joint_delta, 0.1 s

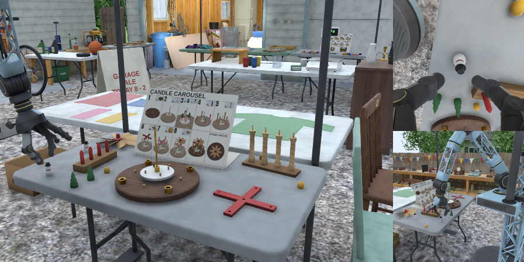R joints -43 35 8 125 -44 28 59, 445 347 87, 18 -18 -97, 85 52 6, 45, tips 0 -35 176, 30 124 157, 0 33 178, -30 124 157. Torso joints 489. Base. Camera -28 -978 578, 65 69 -30, 72 -69 -1

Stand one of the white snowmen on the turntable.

R500504498498498498501495t500503500i500500500m500497500r500500500
